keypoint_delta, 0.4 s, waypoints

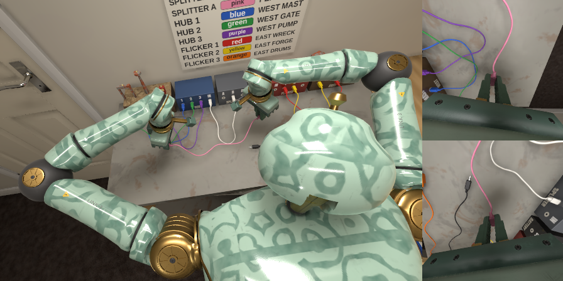R 121 595 448, 14 98 11, -64 1 77, 11. L -210 596 346, -17 98 2, -14 0 -99, 11. Base. Camera 692, -8 86 51, 100 9 0

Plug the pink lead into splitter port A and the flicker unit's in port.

R522491519490500517498500494 L539491530501499525509499500 B500500500
